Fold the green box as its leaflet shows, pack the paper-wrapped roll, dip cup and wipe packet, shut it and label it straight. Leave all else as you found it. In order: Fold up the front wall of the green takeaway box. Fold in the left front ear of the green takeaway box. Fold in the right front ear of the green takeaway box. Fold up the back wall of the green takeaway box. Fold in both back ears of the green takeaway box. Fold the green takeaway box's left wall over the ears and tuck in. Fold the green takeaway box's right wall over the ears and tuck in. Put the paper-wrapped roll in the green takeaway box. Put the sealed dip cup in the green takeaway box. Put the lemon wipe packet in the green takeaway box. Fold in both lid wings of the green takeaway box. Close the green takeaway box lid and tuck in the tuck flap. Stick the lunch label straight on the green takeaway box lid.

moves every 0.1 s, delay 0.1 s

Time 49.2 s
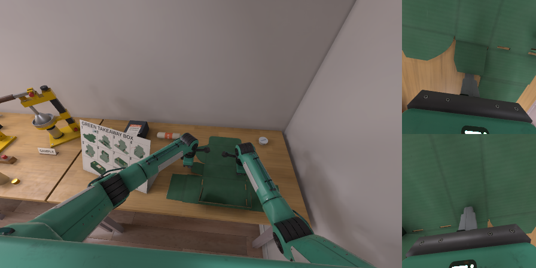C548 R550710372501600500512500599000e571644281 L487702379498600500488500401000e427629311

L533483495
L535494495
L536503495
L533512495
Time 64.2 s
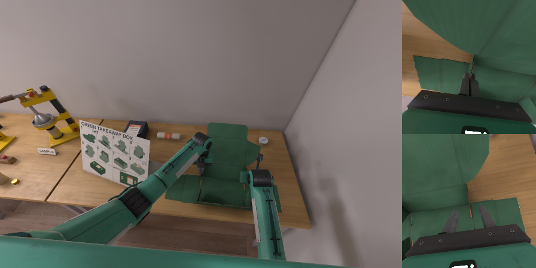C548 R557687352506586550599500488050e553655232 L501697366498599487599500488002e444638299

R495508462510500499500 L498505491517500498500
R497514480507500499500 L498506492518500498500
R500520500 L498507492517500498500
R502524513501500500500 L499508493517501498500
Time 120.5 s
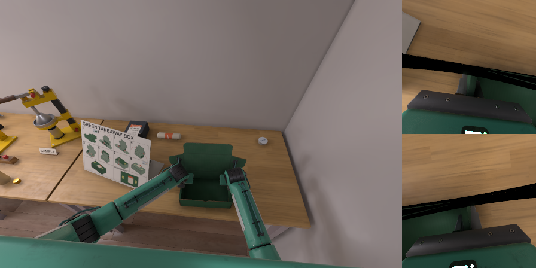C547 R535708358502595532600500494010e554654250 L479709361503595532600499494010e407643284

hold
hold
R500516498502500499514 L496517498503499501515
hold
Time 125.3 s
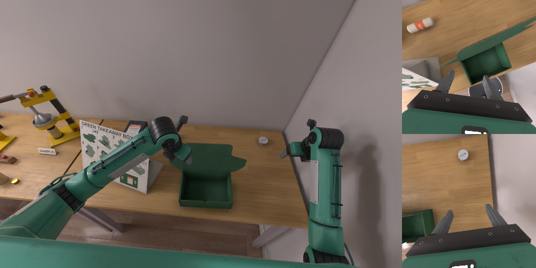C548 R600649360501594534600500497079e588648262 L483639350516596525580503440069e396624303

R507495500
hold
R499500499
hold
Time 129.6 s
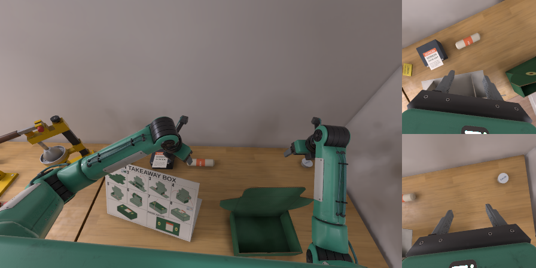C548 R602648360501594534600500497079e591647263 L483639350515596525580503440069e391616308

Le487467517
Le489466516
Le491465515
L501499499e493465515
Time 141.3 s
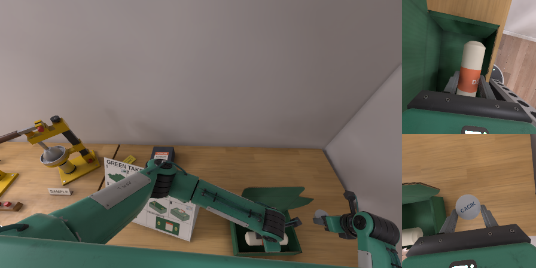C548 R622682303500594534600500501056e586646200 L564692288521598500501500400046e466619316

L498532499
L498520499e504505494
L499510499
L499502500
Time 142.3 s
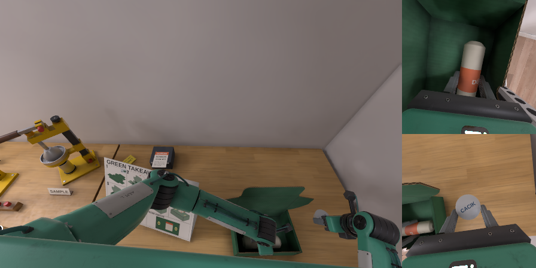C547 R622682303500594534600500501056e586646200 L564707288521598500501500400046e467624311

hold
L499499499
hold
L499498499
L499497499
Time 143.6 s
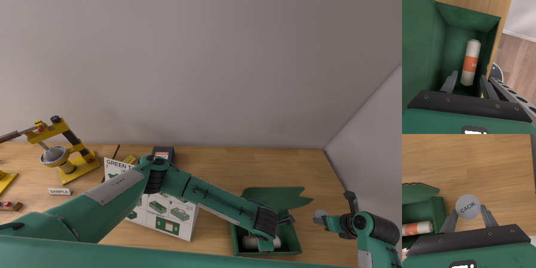C548 R622682303500594534600500501056e586646200 L557683289521598501503500400056e460617320

R489499499 L465462508501494499500
R480499500 L462463509501493499500
R468500501 L460465509500492500500
R458502501500499500500e475505499 L460464510500492500500
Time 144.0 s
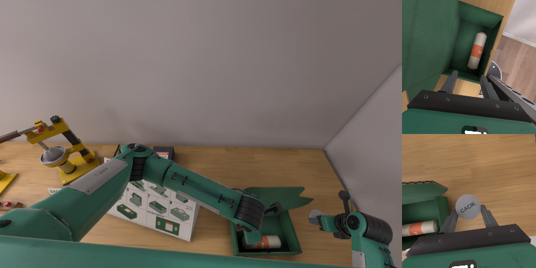C548 R616682303500594534600500500056e584646199 L542667293522597504513501401056e447610327

R451502502 L460465509500492499500
R447502502 L460465510501492499500e462482509
R447502502 L460465509500492500500e463480507
R449502502 L462466509500492500500e464480505
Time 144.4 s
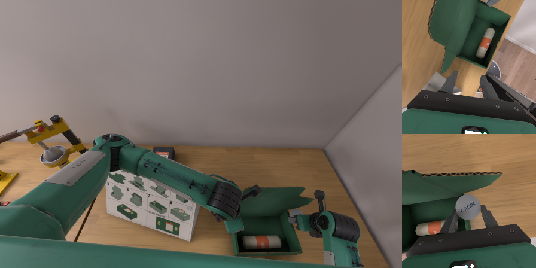C548 R595683305500594534600500501056e572648198 L525652297523597507525501403056e431604332

R456502502 L466470508500493499500
R464501501 L471474507501494500500
R476501500 L480481504501495500500
R487500500 L488488502500497500500
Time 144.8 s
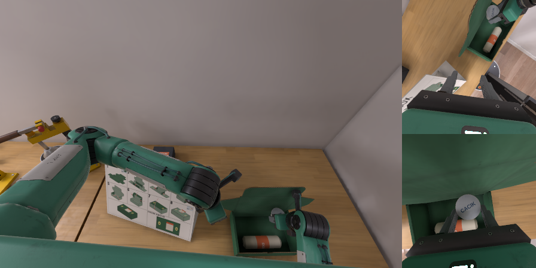C548 R578684306500594534600500501056e561648197 L512639301523597510534502406056e417596333

R495500500 L495495500
hold
hold
hold
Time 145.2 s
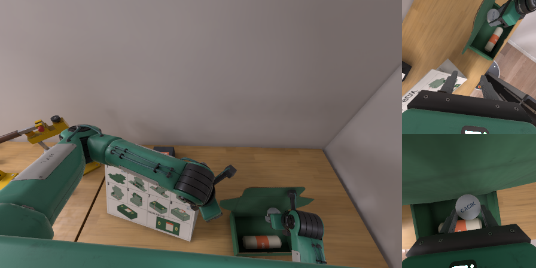C548 R575684306500594534600500501056e558648197 L510637302523597510536501407056e413595333

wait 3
R501499498
L501500499
hold
L500499499
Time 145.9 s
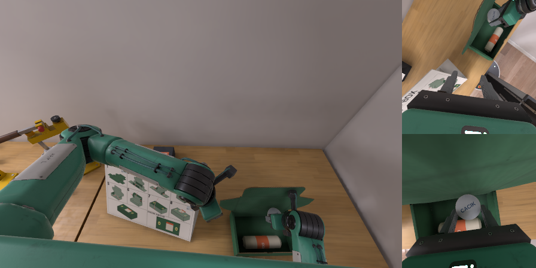C548 R576684306500594534600500501056e559648197 L510638302523597510536501407056e413595333

hold
R500503499 L497499501500500500522
R500508500 L493499505
R499517500 L486498511
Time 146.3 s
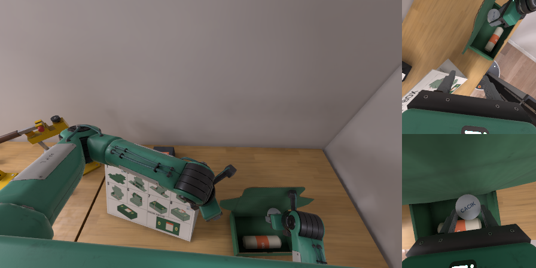C548 R576685306500594534600500501056e559648197 L509637302523597510536501407075e412594333

R499527499 L479497519
R499534499 L471496526
R500537499 L465495531500499500500
R500533499e496501502 L462495534
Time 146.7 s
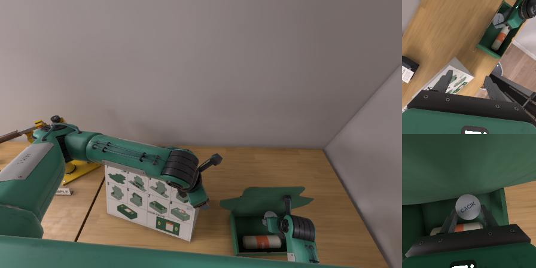C548 R575698306500594534600500501055e558648196 L499636312523597510536501407078e400590330

R500524499 L462495535
R500514499 L462495535
R501507499 L462495535501499500500e462481477
L463494535e467481478
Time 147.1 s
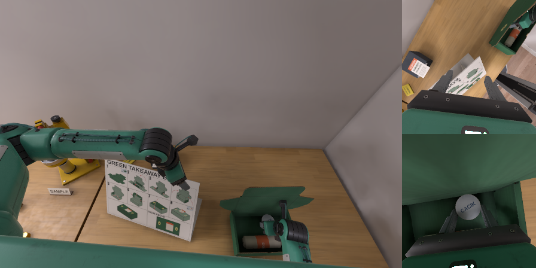C548 R576707307500594534600500501056e558648197 L483634328523597510537501407078e380582321

R501502499 L462494535e471483478
L462495535e475486479
L463495535
L464495535500499500500
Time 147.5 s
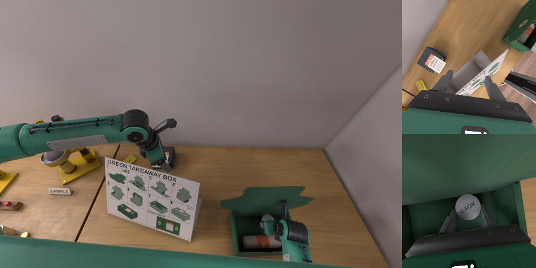C547 R576707307500594535600500501055e558648197 L466632344523597510537501407078e367575311

L463495535
L463495535
L463494535
L463495534500499501500
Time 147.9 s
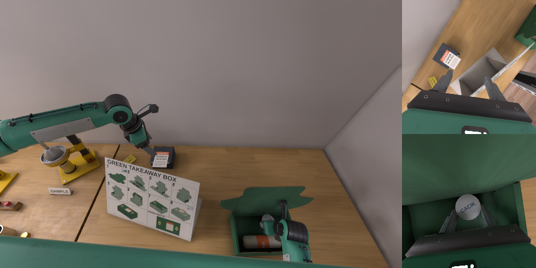C547 R576707307500594535600500501055e558648197 L450630360523597510538501408078e360571304

L464496534
L465501532501498500500e497494497
L468509526501496500500e497498496
L470520520501494500500
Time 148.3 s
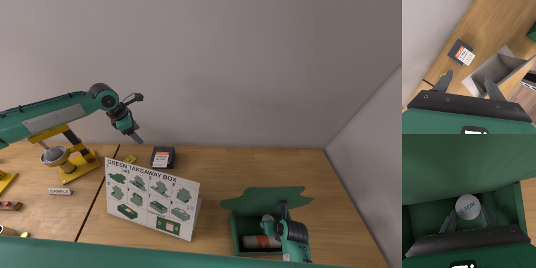C548 R576707307500594535600500501055e558648197 L434631374523597511540501408078e358569302

L473532515501493500500
L476539511501491499500
L477543508501490499500
L477544507501490500500
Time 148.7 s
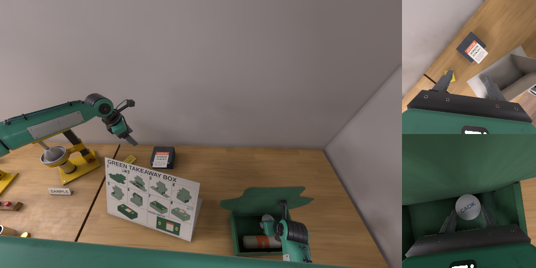C548 R576707307500594535600500501055e558648197 L422645381523596514551501414078e357573299

L477545507501490500500e503513500
L478545507501490499500e504513501
L478544508501491499500
L477545507501490499500
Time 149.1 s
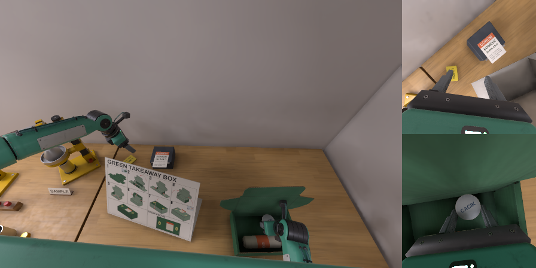C547 R576707307500594535600500501055e558648197 L412666385522596518563501422078e358579299

L477544507501490499500
L477545507501490499500
L477545507501490500500
L479542506501491500500e514520507
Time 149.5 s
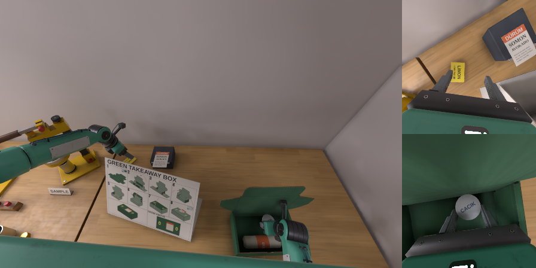C548 R576707307500594535600500501055e558648197 L401686389520595522574500432078e361587299

L482535506501492500500
L486526505501494500500
L491518502501496500500
L495509501501497500500
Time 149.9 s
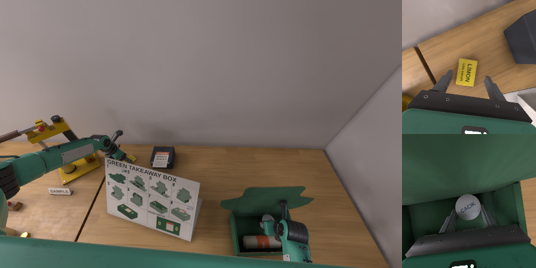C548 R576707307500594535600500501055e559648196 L394700391518595525580500441078e367596301

hold
L501499499
hold
hold
hold
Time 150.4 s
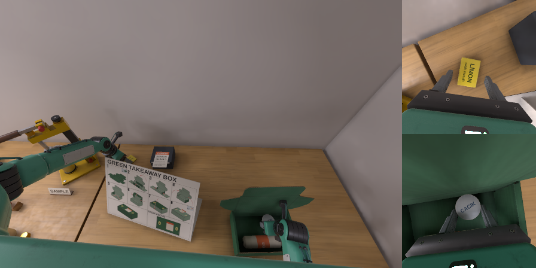C547 R576707307500594535600500501055e559648197 L393702391518595526582500442078e368597302

hold
L502497500
hold
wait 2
R500502499499500500519 L502507500500501500496
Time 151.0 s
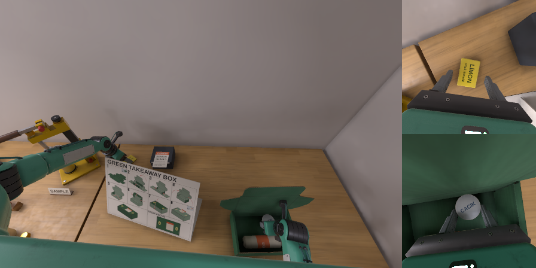C547 R576707307500594535600500501055e558648197 L393702392518595526582500442078e368597302

L503515500
L504518500
R501497498 L502514500500500500496
R501488494 L502508499
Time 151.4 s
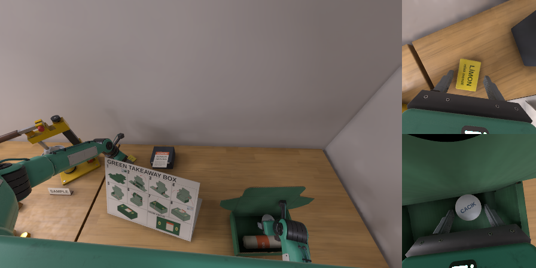C548 R576708306500594534600500501074e558648197 L394707392518595525581500441074e371601303

R501477490 L501501499500500500496
R500465486
R501457484 L501498498500500501496
R505455483501500501500
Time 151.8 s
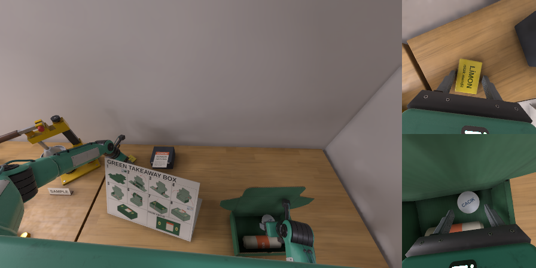C548 R576699303500594534600500501074e558646193 L394710392519595525581500441066e373603303

R511459484502500501500 L501499499500500500496
R524469487503500500500
R537477489505500500500e520493488 L501498499500500500496
R545482491506500500500e524492488
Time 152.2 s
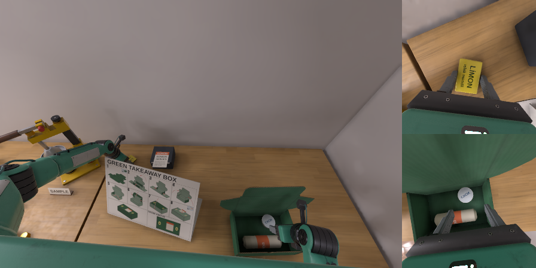C548 R581682297500593537600500501074e562643186 L394710392518595525581500441058e373603303

R547483491507500500500e527491487 L501498499501500500496
R548483491507500500500e528490487
R546484490506500500500e526490489 L500499499500500500500
R536487493505500500500
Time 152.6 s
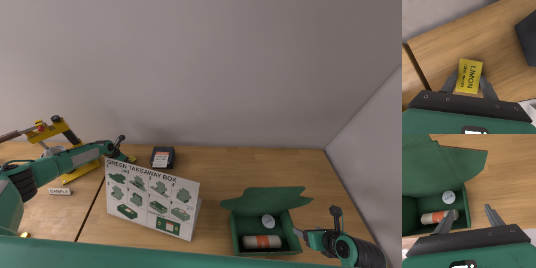C548 R601674293500589545600500501074e573639180 L394709392518595525581500441055e373603303

R526491495504500500500
R513495497
R504498498
hold
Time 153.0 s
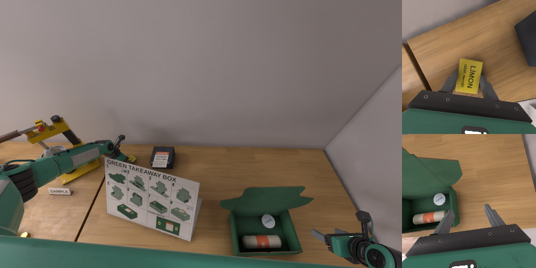C548 R612670291499587550600500501074e580636178 L393709392518595525581500441055e373603303

R500500499
hold
hold
R501501499
hold
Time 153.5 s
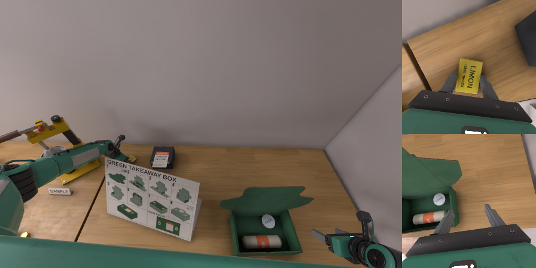C548 R612670291500587550600500501074e580636178 L394709392518595525581500441055e373603303

hold
hold
R501500499500500500496 L500496498
L501492498
R501500499500500500496 L501485499
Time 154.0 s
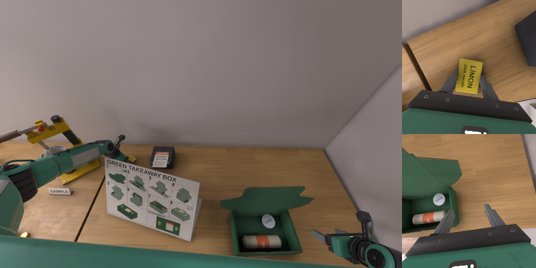C548 R612670291500587550600500501070e580636178 L394709392518595525581500441055e373602303

L502479499
R500499498500500500496 L505470498e486480498
L508463497e484476497
R501500499500500500496 L511456497e484476496
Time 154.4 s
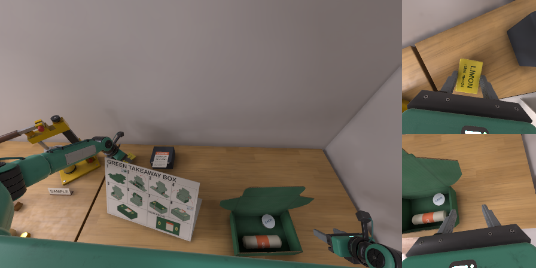C548 R612670290500587550600500501062e580636177 L395701392518595525581500441055e368597302

L513453496e484476494
R501500499501500500496 L514452496e486477494
L514451496e488479495
R501499498500500501496 L514450496e489480495
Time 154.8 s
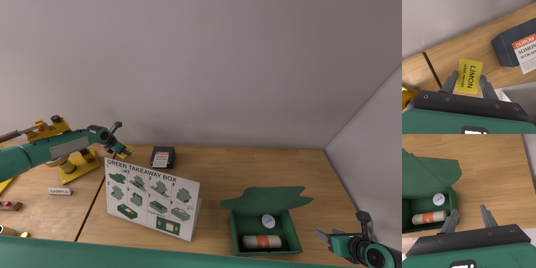C548 R613671291500586550600500501054e580636178 L399682391518595525581500441055e361586299

L514452496e491482496
R501500499500500500500 L515451497e492482495
L515451496e494483497
R500500499 L514451496
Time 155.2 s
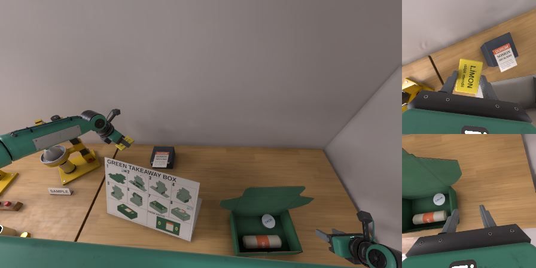C548 R613670290499587550600500501050e580636178 L405661389518595525581500441055e356577297

L514453496
L513458496
L510466496
L507476498
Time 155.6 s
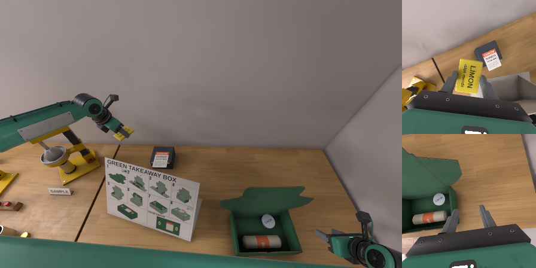C547 R613671291499587550600500501050e580636178 L411641388518595525581500441055e354571296

L505484499
hold
L502497498
hold
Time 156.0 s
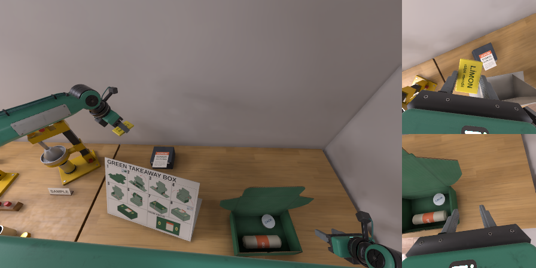C548 R612671291499587550600500501050e580636178 L413634388518595525581500441055e354570296

hold
hold
B494496502
B485488504
B474480507
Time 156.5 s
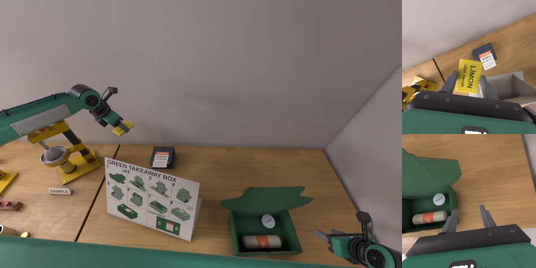C548 R613671290500587550600500501050e580636177 L413634387519595525581499441055e354570295

B465473510
L504495494 B458467512
B453462513
B452462513
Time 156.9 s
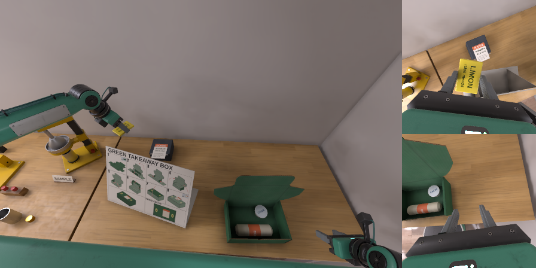C548 R613671289500587550600500501050e580635176 L414634386519595525581500441055e354569294

B453463513
B456465512
B462469511
B468475509
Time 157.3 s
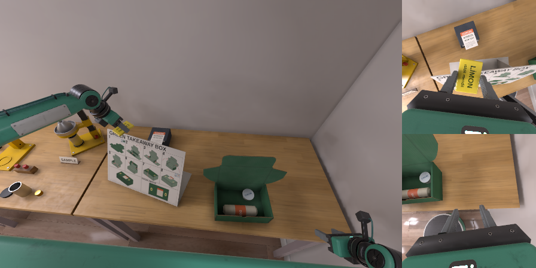C547 R612671291499586550600500501050e579636178 L413634388518595525581500441055e353570296

B477483506
B489491503
hold
hold
